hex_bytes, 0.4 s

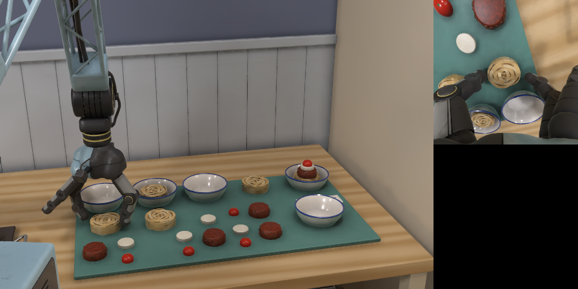R -262 636 1150, -1 100 0, -96 -1 26, 78, tips 0 -52 176, 30 125 157, 0 49 178, -30 124 157. Base. Camera 665, 0 38 93, 100 1 0

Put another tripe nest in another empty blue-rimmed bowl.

80080681D8008008007BD800800800800800800800800800800800800800800800
